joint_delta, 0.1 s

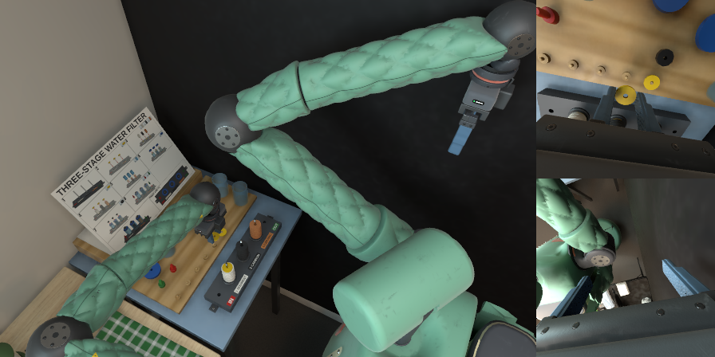R joints 124 -11 23 125 14 110 27, 103 -365 1523, 0 0 -100, 0 -100 0, 110. L joints 99 14 -102 105 -85 78 -86, 647 -158 968, 1 -1 -100, 6 -100 1, 31. Torso joints 652. Base. Camera 133 316 2059, 34 -54 -77, -86 -51 -2

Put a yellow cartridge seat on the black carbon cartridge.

R500500500500500500500500 L525502525537527520534497 B500500500
